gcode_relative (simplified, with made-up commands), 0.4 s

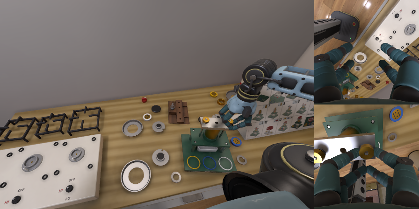R 265 -444 231, -7 5 -100, -61 -79 0, 19, tips 18 -17 130, 19 18 130, -19 5 126, -19 -5 126. L 303 240 424, 0 0 -100, 94 33 0, 49, tips 19 33 131, 19 -33 131, -19 -33 131, -19 33 131. Base. Head -29 46. Camera 122 -39 669, 61 -33 -72, -48 -88 0

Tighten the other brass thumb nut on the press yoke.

T1 G91 G1 X4.2 Y4.6 Z0.0 A-0.1 B-0.1 C-19.3 S3.7
T1 M100 (index) 0.0 0.0 -1.0
T2 G91 G1 X0.0 Y0.0 Z0.0 A0.0 B0.0 C0.0 S49.8
